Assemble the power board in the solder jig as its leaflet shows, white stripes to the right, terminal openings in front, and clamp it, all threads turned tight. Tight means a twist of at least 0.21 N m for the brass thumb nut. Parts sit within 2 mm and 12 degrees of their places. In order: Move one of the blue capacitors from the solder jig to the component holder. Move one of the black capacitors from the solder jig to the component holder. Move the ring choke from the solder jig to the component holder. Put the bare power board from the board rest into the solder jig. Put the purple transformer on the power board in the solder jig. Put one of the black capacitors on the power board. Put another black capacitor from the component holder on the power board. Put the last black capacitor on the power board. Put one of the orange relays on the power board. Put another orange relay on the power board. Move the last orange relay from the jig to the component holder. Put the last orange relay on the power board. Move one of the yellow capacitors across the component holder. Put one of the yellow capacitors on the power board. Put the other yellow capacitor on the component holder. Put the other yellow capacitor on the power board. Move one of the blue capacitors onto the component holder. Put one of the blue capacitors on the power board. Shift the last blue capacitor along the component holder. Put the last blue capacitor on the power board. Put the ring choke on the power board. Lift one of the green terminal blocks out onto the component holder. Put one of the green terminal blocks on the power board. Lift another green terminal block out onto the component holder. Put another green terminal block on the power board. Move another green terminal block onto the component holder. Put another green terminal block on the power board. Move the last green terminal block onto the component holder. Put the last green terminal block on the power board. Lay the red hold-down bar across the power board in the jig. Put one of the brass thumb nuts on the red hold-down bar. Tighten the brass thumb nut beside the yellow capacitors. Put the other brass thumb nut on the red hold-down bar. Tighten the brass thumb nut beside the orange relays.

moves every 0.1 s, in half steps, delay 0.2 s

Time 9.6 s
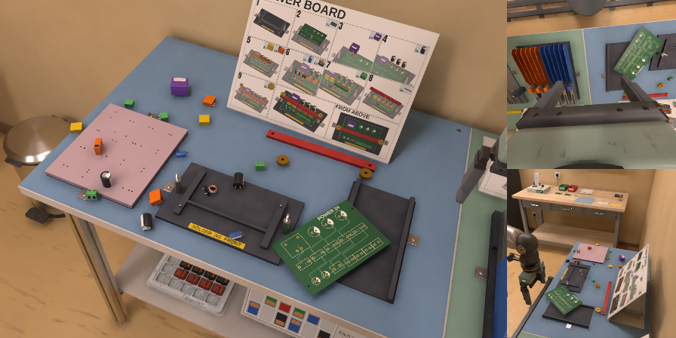C549 R593622343500600500407500538110e560546261

hold
B500502500
B500508500
B500517500
B500525499
B500533499
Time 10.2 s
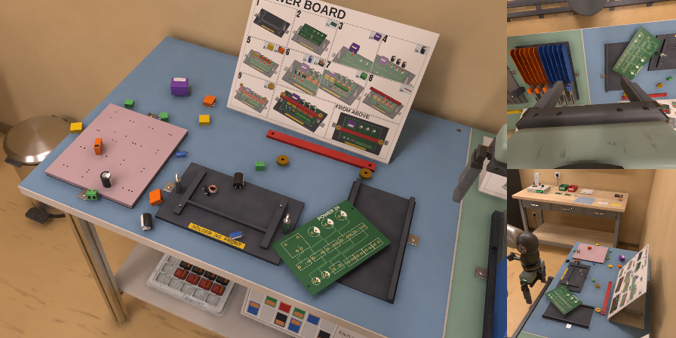C549 R590622345500600500407500538110e556546262

B500540499
B500546500
B500552499
B500557499
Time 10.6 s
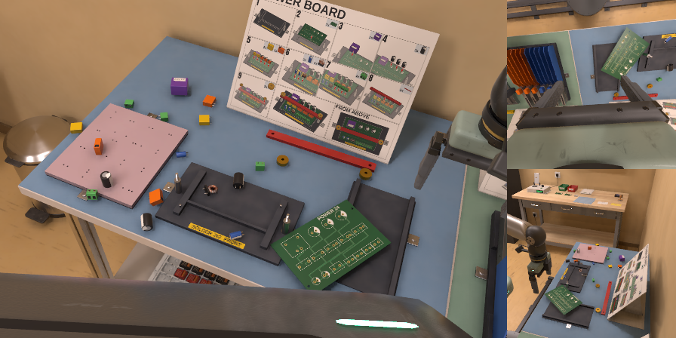C549 R577622350500600500407500538110e545546267

B500561499
B500565499
B500567499
B500569499
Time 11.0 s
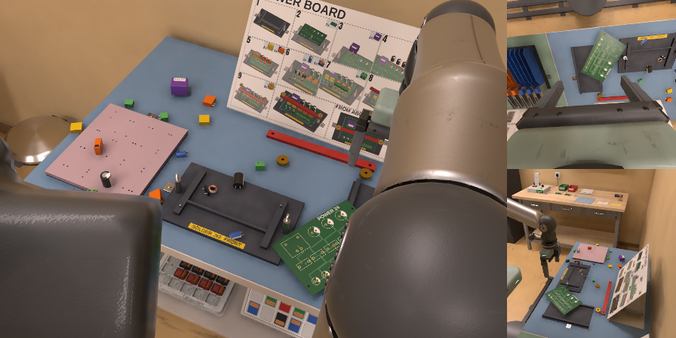C549 R553622360500600500408500538110e522546276

B500569499
B500568499
B499566499
B499565498
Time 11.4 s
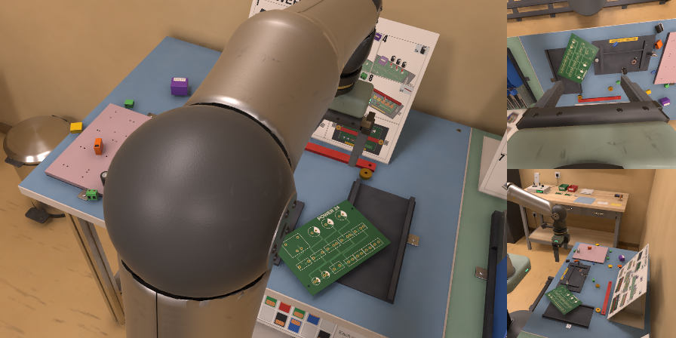C549 R521622373500600500408500538110e487546291

B500562498
B500557499
B500551500
B499545499
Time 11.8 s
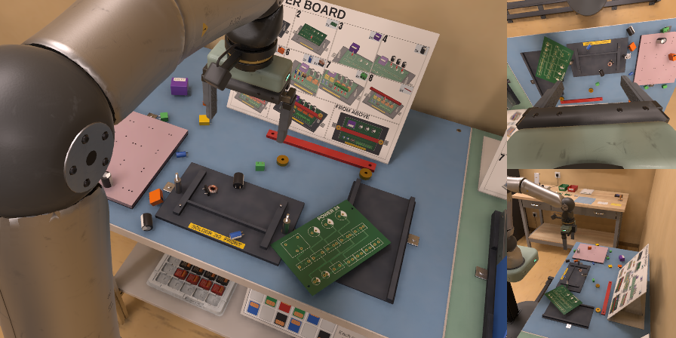C549 R496622383500600500408500539110e462546301

B499539499
B500532499
B500524500
B500516500
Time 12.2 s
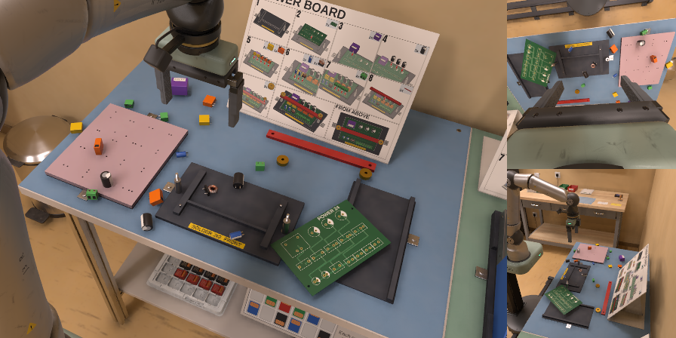C549 R480622390500600500408500539110e445546308

B500508500
hold
hold
hold
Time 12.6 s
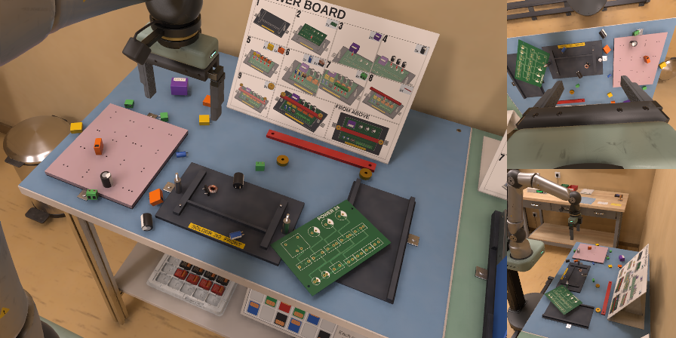C549 R476622391500600500408500539110e441546310

hold
hold
R511500491500506500460
R521500482498514500460
R536502469496528498460
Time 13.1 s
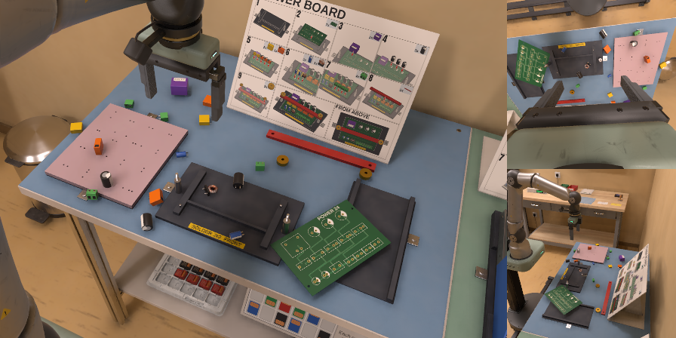C549 R476622391500600500408500539110e442546310

R549512457494540496460
R560534446492552495476
R564560445492558495500
R554586454494554494500
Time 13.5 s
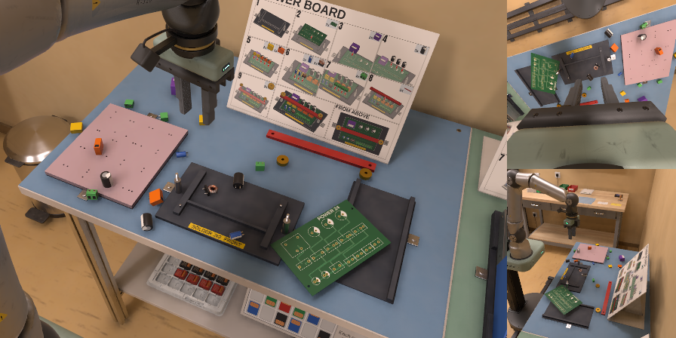C549 R485624383502600497421503561025e442546308

R541602465496544494500
R528610476496534496500
R521612484496526496500
R513602489498518496500
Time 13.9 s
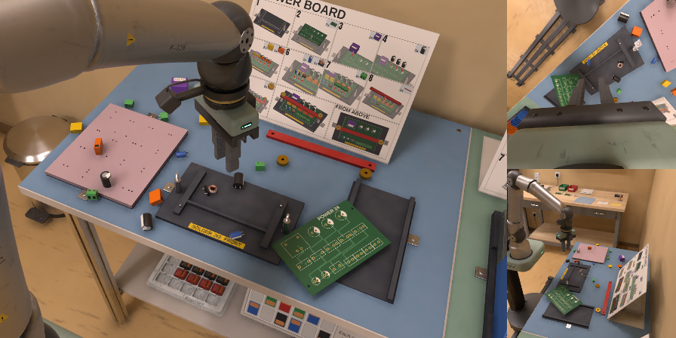C549 R496644374503600492449509586025e447548314

R507586492500512498500
R504566496500508498500
R502552498500506498500
R500544498
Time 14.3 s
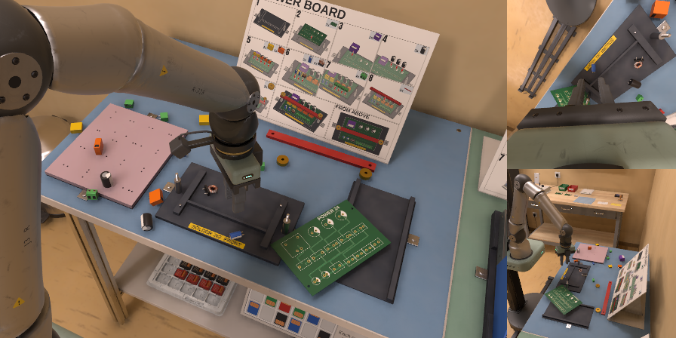C549 R499665371504599490461511592025e452551324

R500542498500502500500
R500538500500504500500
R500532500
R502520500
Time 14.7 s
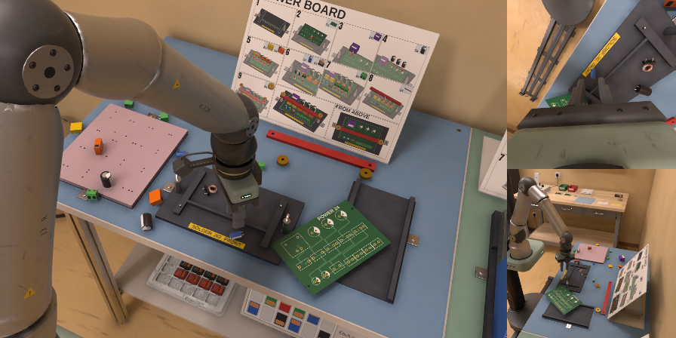C549 R499674371504599489464511593025e454553328

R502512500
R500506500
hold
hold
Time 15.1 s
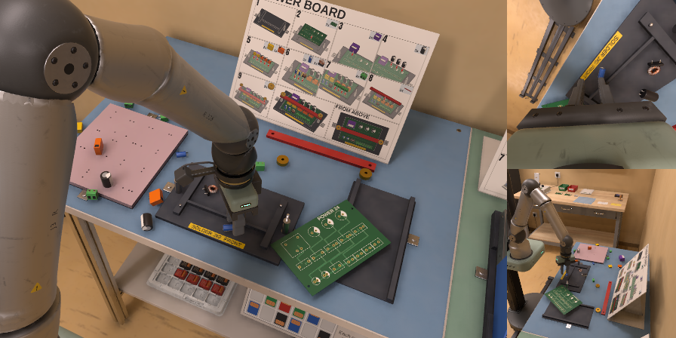C549 R499680371504599489465511593025e456555332

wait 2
R494494504500496500475
R487486509502488502500
R479482516504474504500
R472484522506462504500
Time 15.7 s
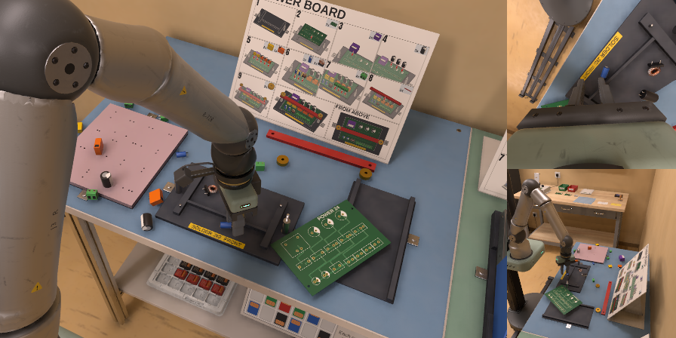C549 R498679372504599490463511592002e455554331

R466492526508452507500
R464502527510446507500
R472516520508452505500
R483522511506466504500
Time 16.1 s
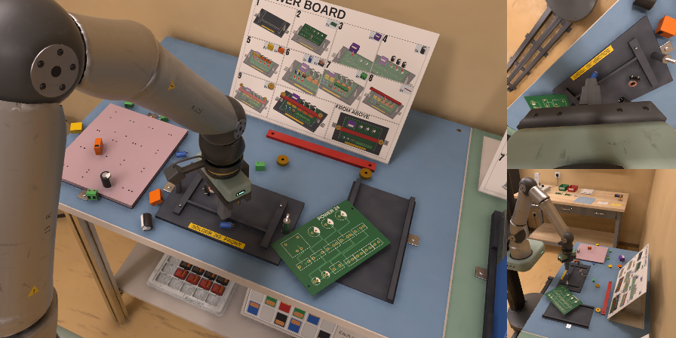C549 R493676376502600495440506580000e454553328

R494518506504482502500
R498510502
R500506500
hold
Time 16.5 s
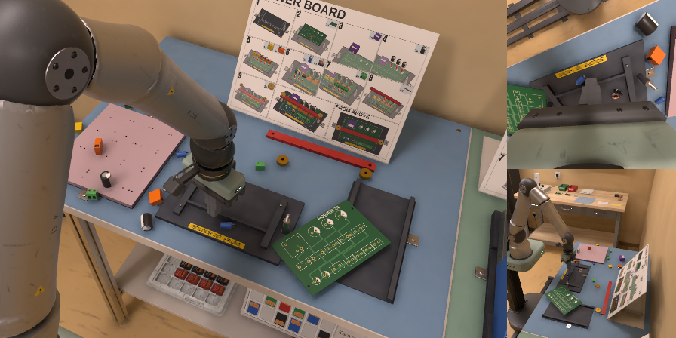C549 R489680379500600500421501561000e456554329

hold
hold
hold
R500506500
R500516500
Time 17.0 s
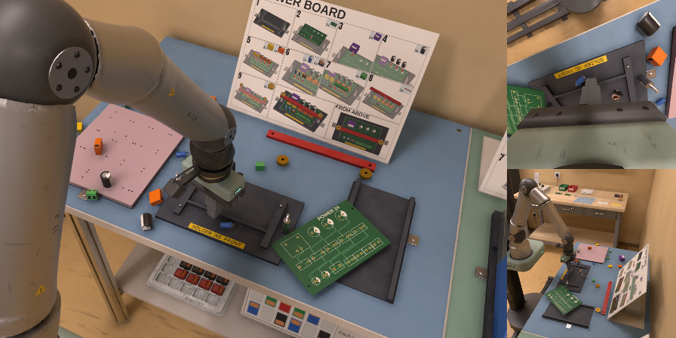C549 R489681379501600500420501561000e456554329

R502526500500498502500
R502530500
R504522498502500500500
R504514496
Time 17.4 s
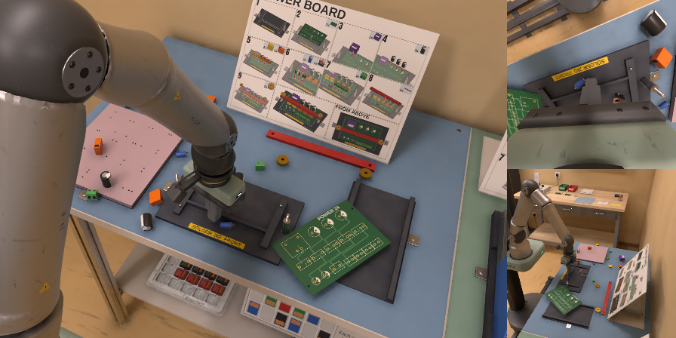C549 R489685379500600500420500560000e458555331

R509506493
R513502491
R515498489
R515498491
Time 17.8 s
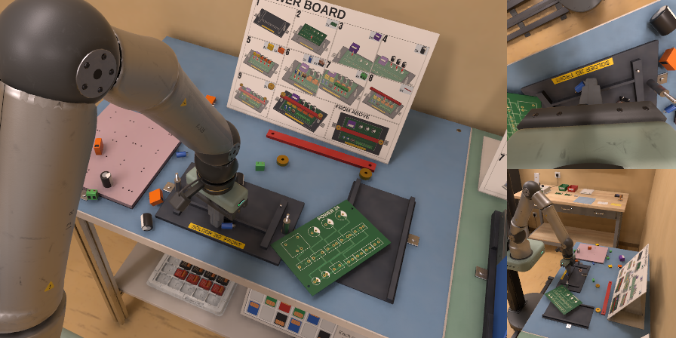C549 R491688378500600500420500560000e460557333

R513500491
R513500491
R509498493
R504494496
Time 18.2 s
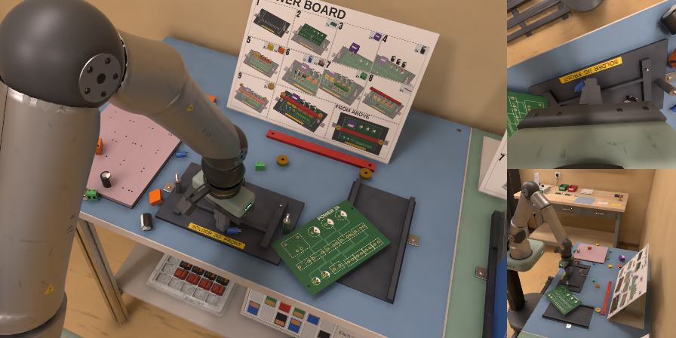C549 R494687376500600500420500560000e461557332

R502488500
R500480500
R498466500
R498456500
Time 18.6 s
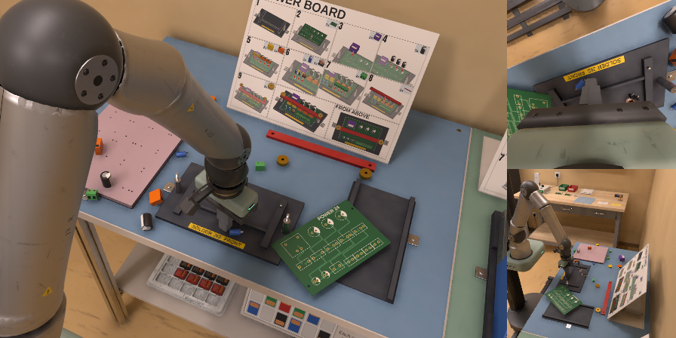C549 R495685375500600501420500560000e461556330

R500460502
R500474500
R500488500
hold
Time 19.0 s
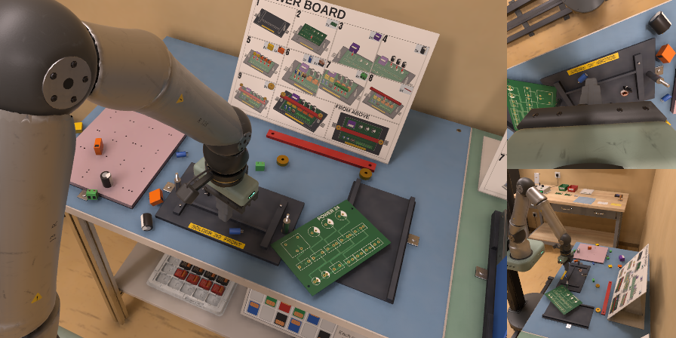C549 R494677375500600501420500560000e457553325

hold
hold
hold
R502494500500506500521
R502488498498516500500
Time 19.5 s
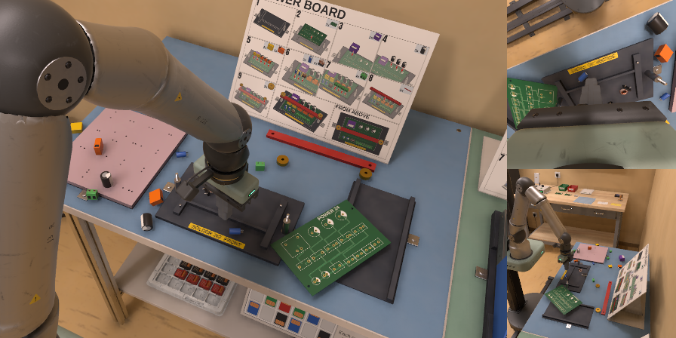C549 R494676375500600500420500560000e457552324

R504486496498528500500
R506488496498540498500
R508492497498554498500
R506498496498564498500
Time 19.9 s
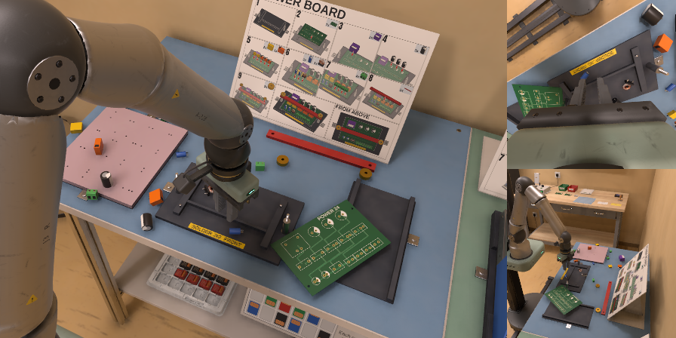C549 R495674375500600499431500572021e456552324

R506508496498566498500
R506518496498564498500
R506526496498552498500
R502526498498536498500
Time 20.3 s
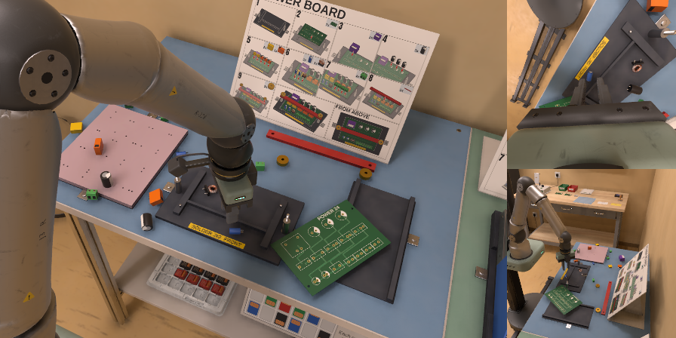C549 R497675374501600497478503598021e454553327

R500520498498518498500
R500512500500506498500
R500506500
hold
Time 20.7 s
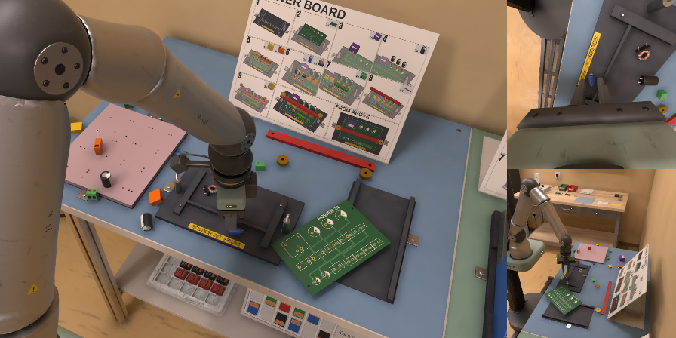C549 R497679374502600496496504600021e455554330

hold
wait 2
R500508500
R500518498500498502500
R500526498
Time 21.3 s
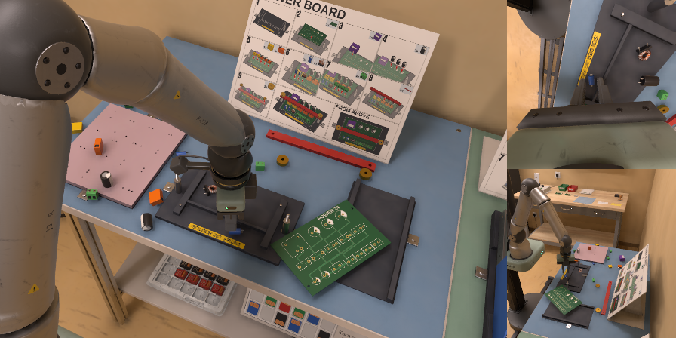C549 R497680374502600496495504600021e455554330

R500530498
R500524498
R500514500
hold
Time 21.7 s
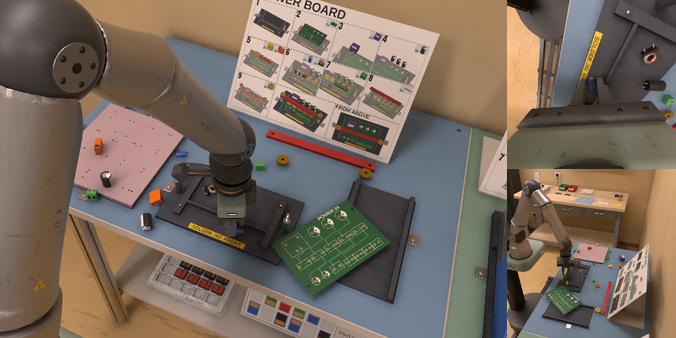C549 R497685373501600496494504600021e457556334

R500502500
R500500500500500500479
R500500500
hold
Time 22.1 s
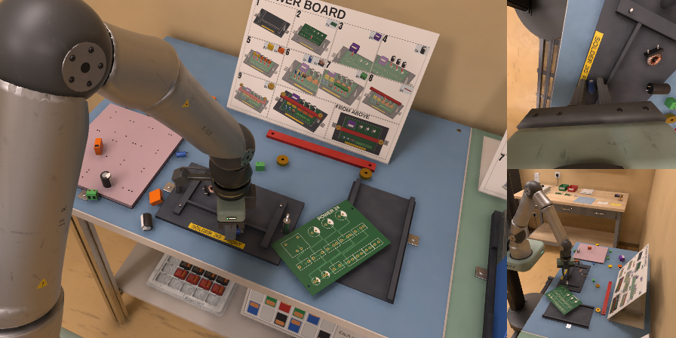C549 R497687373501600496494504600021e458557335

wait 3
R500494500
R500488500
R496482496
R490478493500502500500
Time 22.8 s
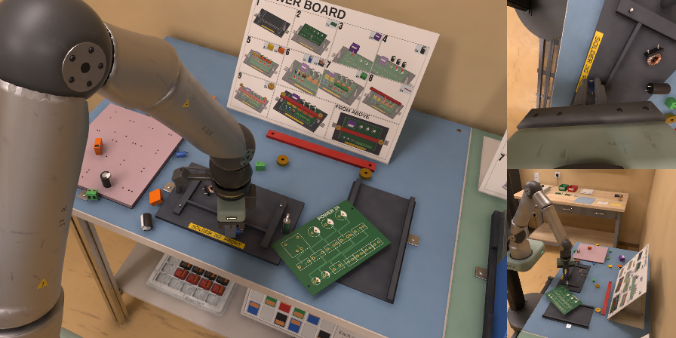C549 R497686373501600496494504600011e457557334

R477474490500506500500
R460474493502510500500
R439474508502512500500
R422478526502516500500
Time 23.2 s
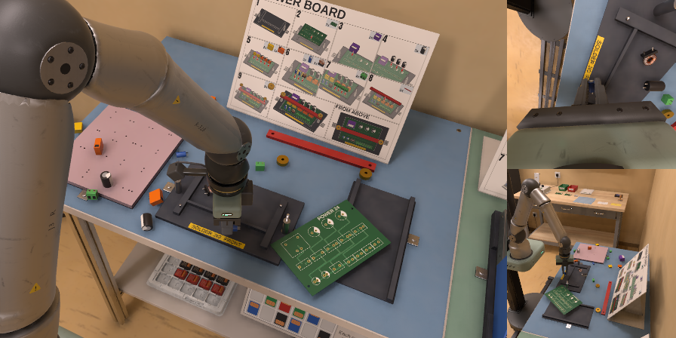C549 R493681372501600497498503600012e452553328

R408484547502518500500
R403488563502518500500
R402494575502518500500
R406500579502518502500
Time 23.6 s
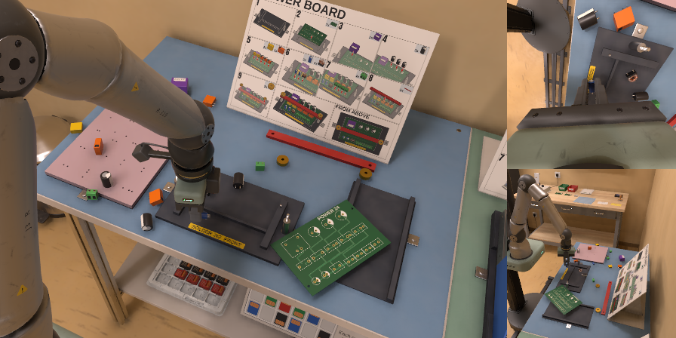C549 R475676379501600498510502599012e444551327

R412504584502518502500
R418508586504516502500
R425514589504516500500
R438518586504516500500
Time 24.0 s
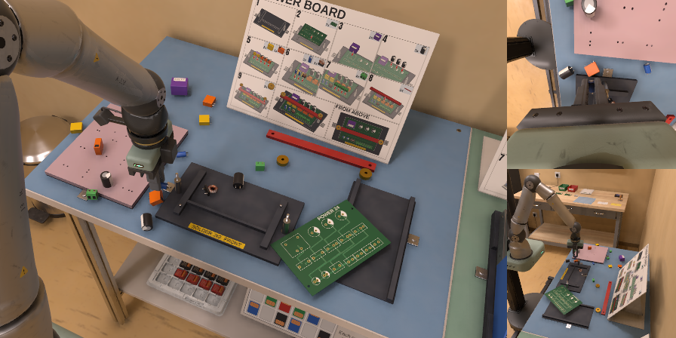C549 R455677397501600499524501597011e437555337

R456520575502512500500
R476520560502510502500
R491518545502508502500
R500516532502504500500
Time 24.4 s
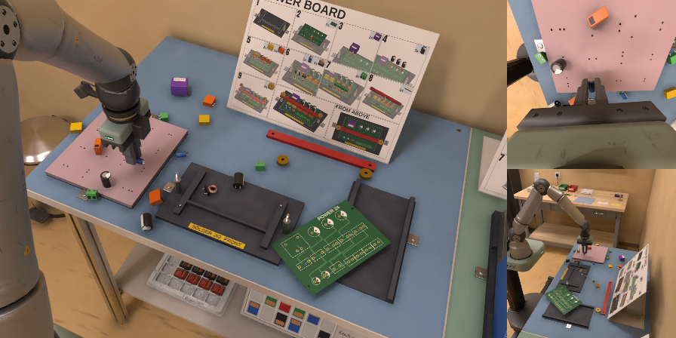C549 R444680413501600500533500594011e432561346

R501514516502502500500
R502510506
hold
R500502500
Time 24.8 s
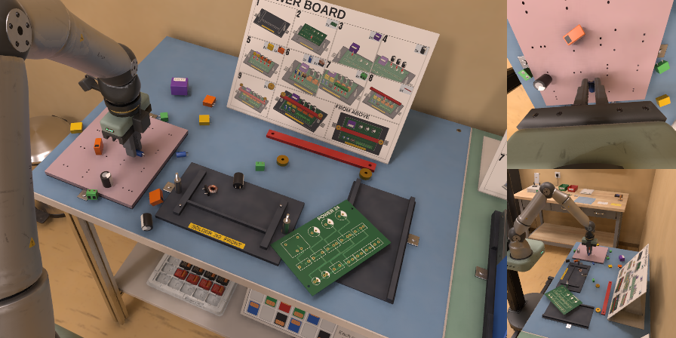C549 R442684421500600501537499593011e432566353

hold
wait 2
R500502500
hold
R502506502498500500500
